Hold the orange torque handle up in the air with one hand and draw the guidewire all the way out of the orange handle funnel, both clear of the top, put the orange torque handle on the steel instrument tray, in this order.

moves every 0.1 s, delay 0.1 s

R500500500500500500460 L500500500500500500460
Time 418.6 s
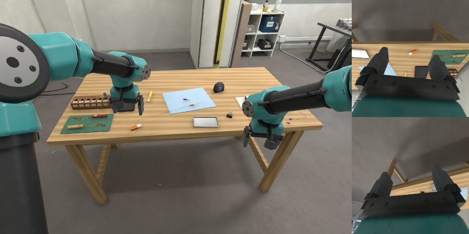C540 R575632368500600501401500512094 L451617400500600500401500512094

R499501503500498500460 L501502502499498499460
R497502507501494500460 L503504506498495497460
R493503515501488499460 L506508512497489495460
R490505524502482499461 L510512518495483493460
R487507529502477499500 L512516523493479491462
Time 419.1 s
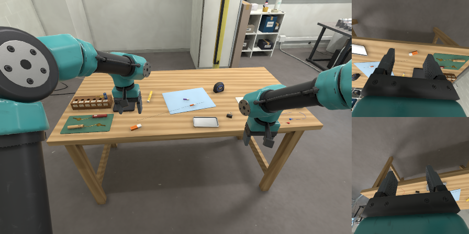C540 R573633373501600502400501499063 L453620403506600497400506500063

R486507532503475498500 L514518526492477489500
R485507533503474498500 L514517526493477489500
R485507534503473498500 L514517527493476489500
R485507533503474498500 L514518528493476488500
R485507533503474499500 L514518528493476488500
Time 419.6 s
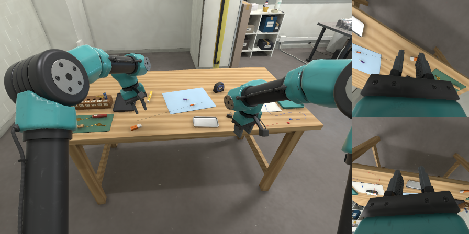C540 R565636390502600507412506452037 L461629418529595490413522456029

R485508533503474499500 L514517528492476489500
R485507532503474498500 L514516527492476489500
R485507533503474498500 L513517527493476489500
R485507533503474499500 L513517529493476489500
R486508533502474499500 L514517529493476489500
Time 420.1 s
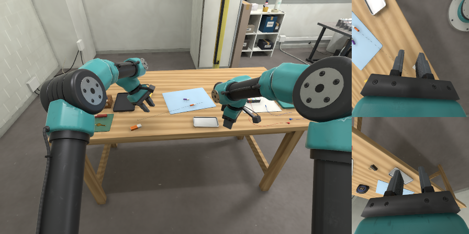C540 R557640408500599513445511417037 L469638433551586495446527420029

R485508533503474498500 L513517529493475488500
R484508532503474498500 L512516529493476488500
R485507533503474498500 L513517529493476489500
R485507533503474499500 L513517529493476489500
R484507533503474499500 L512517529493476489500
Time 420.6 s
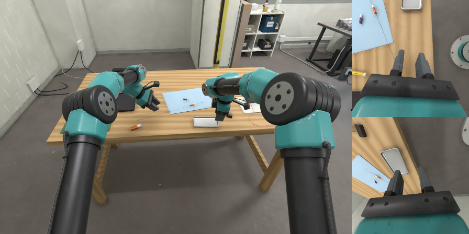C540 R549644426497599516492516402037 L476647449567573510493520402029

R484507532503474498500 L512517529493476489500
R485508533503474498500 L512517530493475489500
R486510531503477499500 L511518529494478490500
R487513528502481499500 L510520527495482492500
R490516524502486499500 L509523523497488495500
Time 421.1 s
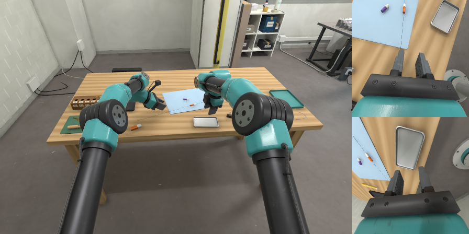C540 R541649444491598518537520409037 L483656464572562530536503407029

R492519519501493500500 L508525519499493497500
R495518514501497500500 L507523515
R497514509 L504516510
R499508505 L502509505
hold
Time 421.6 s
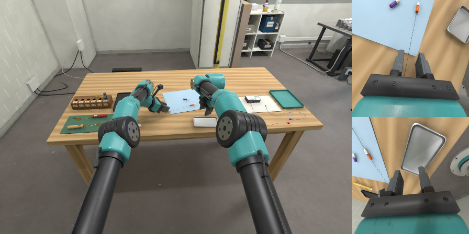C540 R538657451490598519546521414037 L486667472572560535545500410029

hold
hold
L500500500500500500493
L501501501500499500500
L502503502
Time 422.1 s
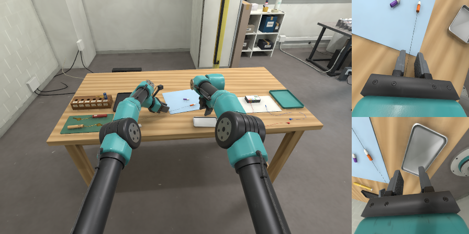C540 R538658452490598519546521414037 L486667473571560536545500411022

L503504502500499500500
L503504502500499500500
L503504502500499500500
L503505502500499500500
L503504502500499500497
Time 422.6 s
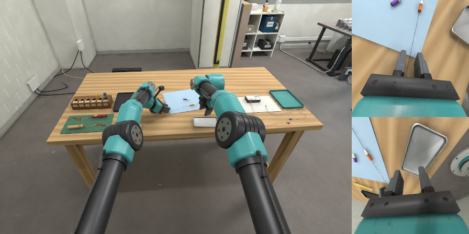C540 R538658452490598519546521414037 L488670474571560537546500411022

L502504501
L501504501
L500504500
L500505500
L500505500
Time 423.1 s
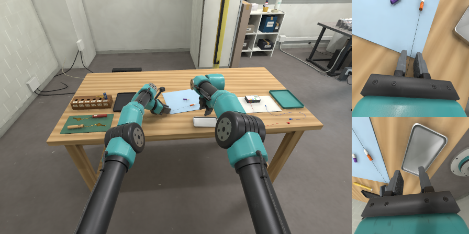C540 R538658452490598519546521414037 L488672474570560537547500412019

L500505500
L500500500
hold
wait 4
L500500500500500500495
hold
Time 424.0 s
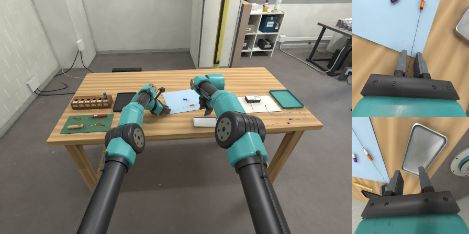C540 R538658452490598519546521414037 L488672474570560537547500412019

L500501500
hold
L500501500500500500486
hold
hold
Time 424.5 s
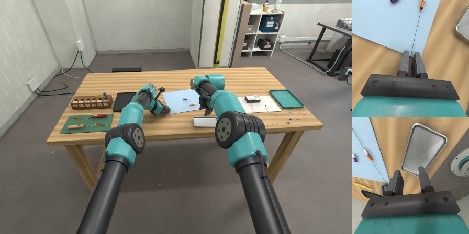C540 R538658452490598519546521414037 L488672474570560538547500412006

hold
L500500500
L500497498
L499492496501500499500
L496484493501501498500
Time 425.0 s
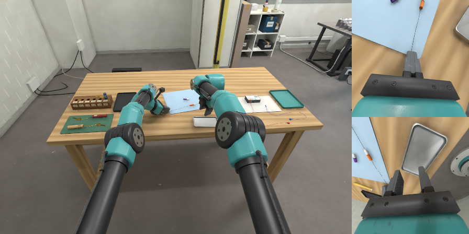C540 R538658452490598519546521414037 L488672474570560537547500412000

L494479490501502498500
L493477488501502498500
L493478487501502498500
L491482486500503499500
L488488484500503499500
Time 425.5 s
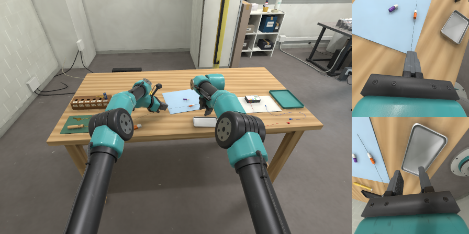C540 R538658452490598519546521414037 L485662468574557537545500411000

L486495482
L484498481500501500500
L485499482500502500500
L484500482
L484500481500502500500
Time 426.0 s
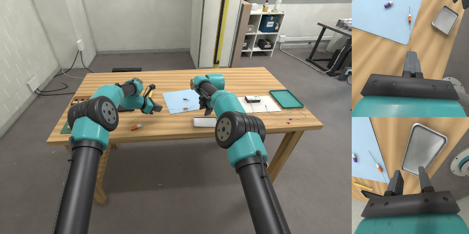C540 R538658452490598519546521414037 L478658459575556535542500409000

L484500480
L485500481499502500500
L484500482
R498500500 L485500482500502500500
R496500500 L488500483
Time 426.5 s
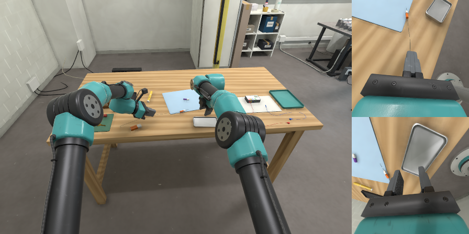C540 R538658452490598519546521414037 L469659449576556533539500408000

R492501499 L491500486
R488502498 L495500489499501500500
R483502498 L498500491499502500500
R481502498 L500500492
R480502498 L501500493500501500500
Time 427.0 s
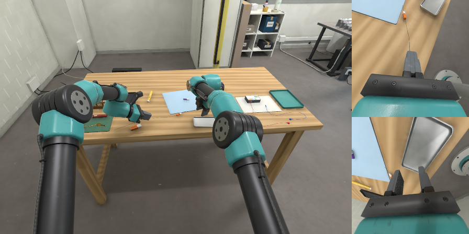C540 R533658451490598519546521414037 L465659442577556531537500407000

R480502498 L501499493500501500500
R480503498 L501500493500501500500
R481502497 L501500493500501500500
R481502497 L501500493500501500500
R480502498 L501500493500501500500
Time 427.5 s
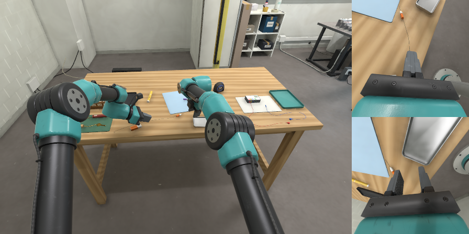C540 R522660450490598519546521414037 L465659438578556529535500407000

R480502498 L501500493500501500500
R480502498 L501500493500501500500
R481502498 L501500493500501500500
R480503498 L501500493500501500500
R481503498 L501501493500501500500
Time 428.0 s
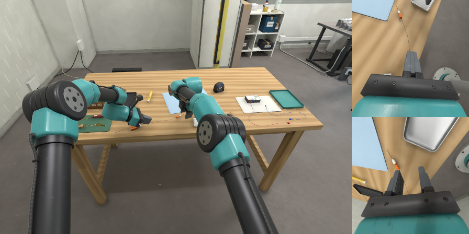C540 R511661449490598519546521414037 L466659434578556528534500406000

R483504498 L501502494
R488505498 L500505496499499501500
R492506499 L500509497499498502500
R497508500 L501513498499498502500
R499509500 L501514500499497502500
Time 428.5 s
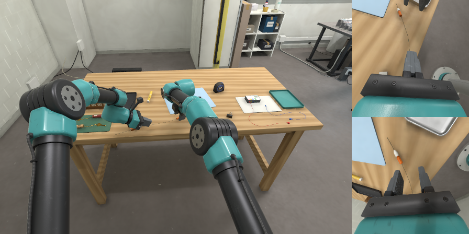C540 R503663448490598519546521414037 L466661431577557528535500406000

R500510500 L500514501500496502500
R500509500 L500513500500497502500
R500507500 L500510500499498501500
R500504500 L500506500499498501500
hold
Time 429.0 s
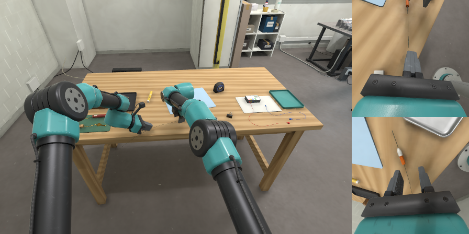C540 R503668448490598519546521414037 L466668431574560531539500408000

L500501500
hold
hold
hold
hold
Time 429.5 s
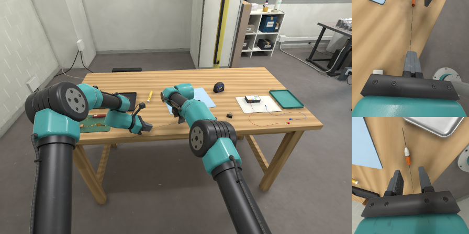C540 R503668448490598519546521414037 L466668431573560532541500409000

hold
hold
hold
hold
hold
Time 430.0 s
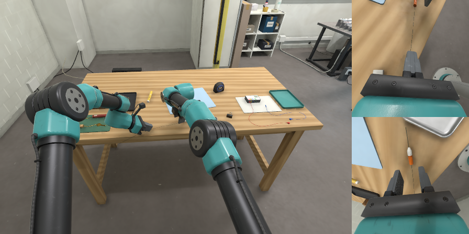C540 R503668448490598519546521414037 L466668431573560532540500409000

hold
hold
hold
hold
hold
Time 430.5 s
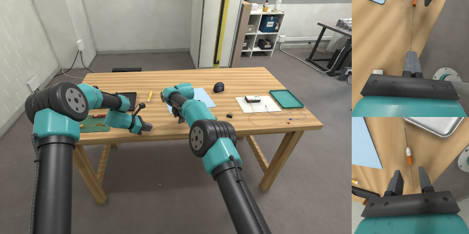C540 R503668448490598519546521414037 L466668431573560532540500409000

R503501502500501500500
R507503505501502500500
R511504508501503501500
R512504509501503501500
R511504508501502500500
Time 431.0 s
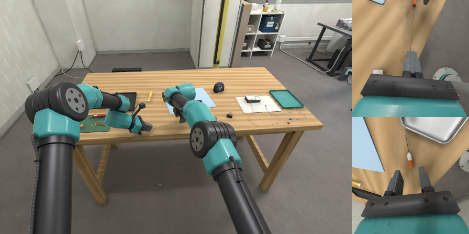C540 R506669450490597520544522413037 L466668431573560532540500409000

R508503506501502500500
R505502504
hold
hold
hold
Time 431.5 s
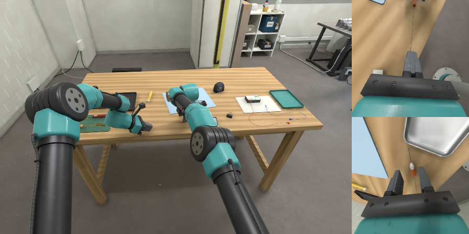C540 R509670452490597521541523412037 L466668431573560532541500409000

R500501500501500500492
R501502501
R502503501501500501490
R503505501502500501500
R502504501
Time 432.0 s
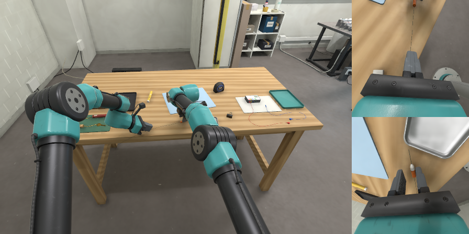C540 R510671453490597523541525412026 L466669431573560532540500409000

R501504501
R500505500
R500504500
R500504500
R500504500
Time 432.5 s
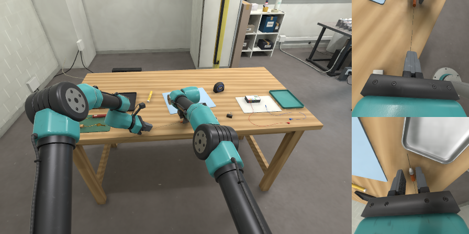C540 R510674453489597524541526412026 L466668431573560532540500409000

R500504500
R500504500
R500505500
R500500500
hold
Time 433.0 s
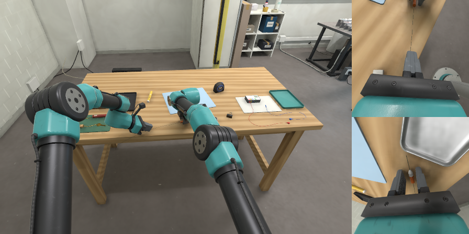C540 R510675453489596524541526413026 L466668431573560532540500409000

hold
hold
hold
hold
R500501500500500500474
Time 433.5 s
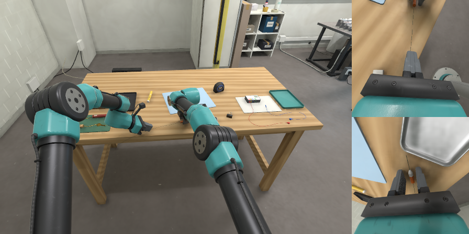C540 R510675453489597524541526412026 L466668431573560532540500409000

R500502500
hold
hold
hold
hold
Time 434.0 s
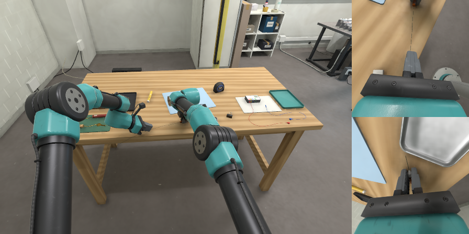C540 R510676453489597524541526412009 L466668431573560532540500409000

hold
hold
R500497500 L500498500
R500493500 L500494500
R502483500501500501500 L502486500
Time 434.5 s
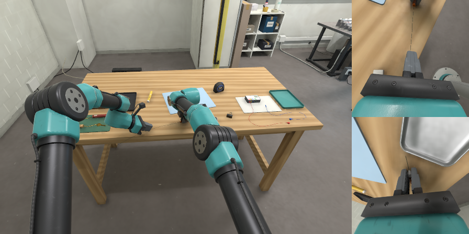C540 R510675453489597524541526412009 L466668431573560532541500409000

R504475500501500502500 L505478500500499500500
R508465500502500503500 L508468500500498500500
R510461499502500503500 L510462500500498500500
R512457499503500503500 L512457500500498500500
R512457499503499504500 L513456500500497500500
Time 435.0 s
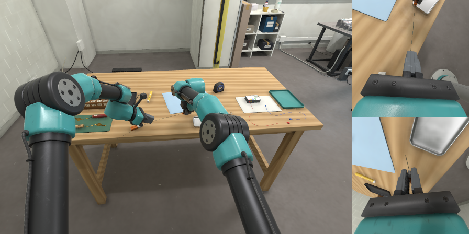C540 R514658453486595527540531413009 L470653431572560534543500410000

R513455499503499504500 L513455500500497500500
R513457499503500504500 L512457500500497500500
R512458499503500504500 L512457500500497500500
R511462500503499503500 L511461500500498500500
R508471500502499502500 L509471500
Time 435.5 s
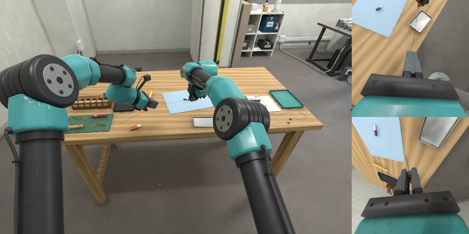C540 R521635452478592533538539416009 L477629431570561538548500412000

R505482500501500502500 L506482500500499500500
R503491500 L502491501
hold
L500500500
hold
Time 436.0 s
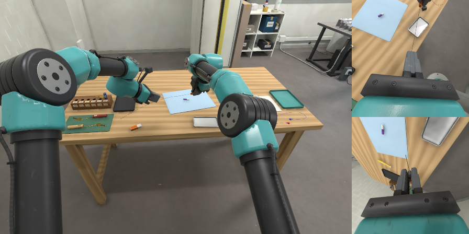C540 R523628452476591534537541417009 L479622431570561538549499413000

hold
hold
hold
hold
hold
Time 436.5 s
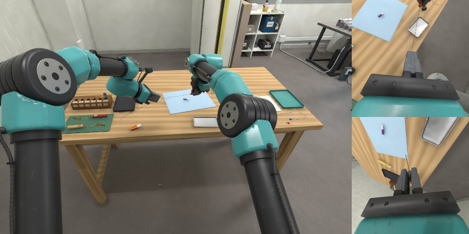C540 R523628452476591534537541417009 L479622431570561538549500413000

R501500501501500500500 L497500499
R503500501 L494500497
R505500502501500500500 L489499494
R507500504501500501500 L484498492
R508500504502500501500 L481498491
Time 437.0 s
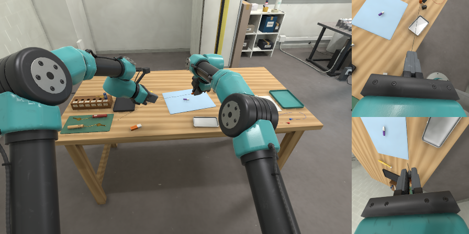C540 R524628453476591535537542417009 L475622429570561538549500413000

R509500504502500501500 L480498490
R509500504502500501500 L480498489
R509500505502500501500 L479497490
R508500505502500501500 L480497490
R507500504 L483499491
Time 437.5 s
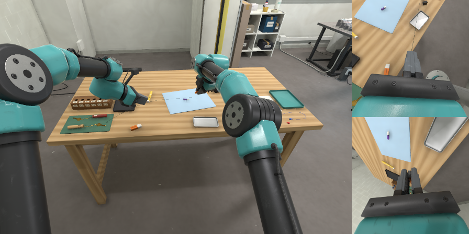C540 R529628455474589538536546419009 L464620424570560539549500413000

R505500503501500500500 L487499494
R504500502501500500500 L492499496
L496500498
hold
hold
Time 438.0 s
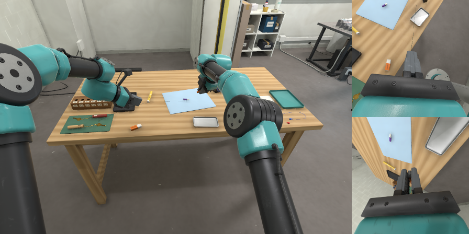C540 R531628456474588540536547419009 L459620421570561539549500413000

hold
hold
hold
hold
hold
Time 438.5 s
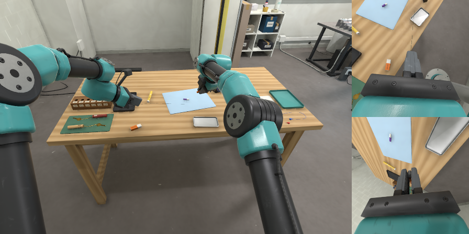C540 R531628456474588540536547419009 L459620421570561538549500413000

hold
hold
hold
hold
hold
